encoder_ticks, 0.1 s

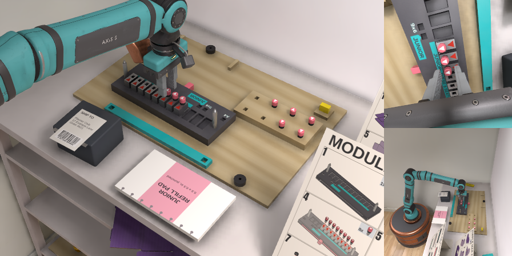R joints 7 13 90 0 77 -92, 781 -88 901, 0 0 -100, -100 9 0, 27. Camera -61 -721 1820, 59 39 -71, 55 -84 -1
2127,2196,3074,2048,2920,1002,27

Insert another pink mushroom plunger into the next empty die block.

2133,2197,3049,2048,2944,997,27
